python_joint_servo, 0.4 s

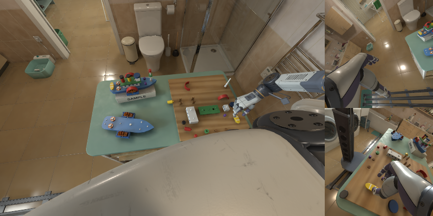R joints 47 89 -99 73 147 -68 -119, 234 -558 73, -24 7 -97, 25 97 0, 23, tips 15 21 125, 15 73 126, 7 44 74, -10 40 66, -22 39 59. L joints -48 78 99 113 94 -103 11, 337 506 532, 0 0 -100, -100 0 0, 96, tips 15 12 123, 21 -106 124, 4 -106 125, -13 -107 122, -28 -104 102. Torso joints 873. Base. Head -23 60. Camera 111 -26 707, 46 -19 -87, -39 -92 0
right.servo_j([0.824, 1.560, -1.736, 1.271, 2.562, -1.187, -2.077])
right.gripper.move(0.023)
right.move_thumb(0.015, 0.021, 0.125)
right.move_index(0.015, 0.073, 0.126)
right.move_middle(0.007, 0.044, 0.074)
right.move_ring(-0.010, 0.040, 0.066)
right.move_little(-0.022, 0.039, 0.059)
left.servo_j([-0.845, 1.363, 1.731, 1.966, 1.649, -1.796, 0.195])
left.gripper.move(0.096)
left.move_thumb(0.015, 0.012, 0.123)
left.move_index(0.021, -0.106, 0.124)
left.move_middle(0.004, -0.106, 0.125)
left.move_ring(-0.013, -0.107, 0.122)
left.move_little(-0.028, -0.104, 0.102)
torso.move(0.873)
base.move(0.000, 0.000, 0.000)
head.move(-0.401, 1.048)

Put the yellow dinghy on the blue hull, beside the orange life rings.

right.servo_j([0.800, 1.534, -1.750, 1.209, 2.605, -1.194, -2.123])
right.move_index(0.015, 0.074, 0.126)
right.move_middle(0.007, 0.043, 0.073)
right.move_little(-0.021, 0.040, 0.058)
head.move(-0.399, 1.048)
